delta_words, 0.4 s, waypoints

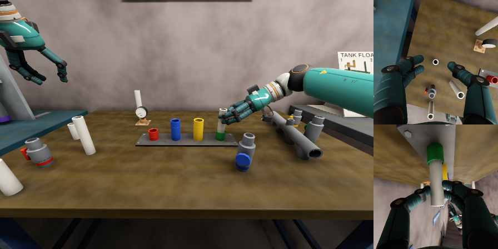R 133 164 421, -80 56 19, -23 -1 -97, 18, tips 0 -16 144, 12 19 146, -12 19 146. L -438 35 432, -9 91 41, 98 1 20, 47, tips 0 33 146, 12 -31 147, -12 -31 147. Base. Head 0 25. Camera 264, 0 42 91, 100 0 0

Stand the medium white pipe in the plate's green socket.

R right 1 down 9 near 1 tipnear 1 tipright 1 close 15t500520491i500484495m500484495 L away 2 tipaway 0 close 1t500500500i500500500m500500500 B500500500
